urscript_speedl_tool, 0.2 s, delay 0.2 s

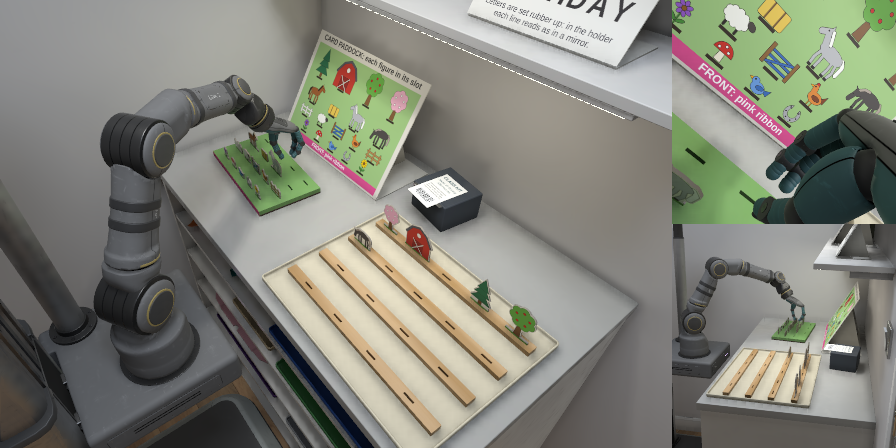R -129 663 968, 2 100 -1, 90 -1 44, 15, tips 13 26 105, 18 54 106, 3 53 105. Base. Camera 769, -1 68 73, 100 1 0

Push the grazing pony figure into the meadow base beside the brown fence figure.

speedl(in_tool([-0.242, 0.041, 0.011, -0.07, 0.01, -0.11]), a=5)
rq_move(206)
set_thumb([0.000, 0.000, 0.000])
set_index([0.000, 0.000, 0.000])
set_middle([0.000, 0.000, 0.000])
set_base([0.000, 0.000, 0.00])
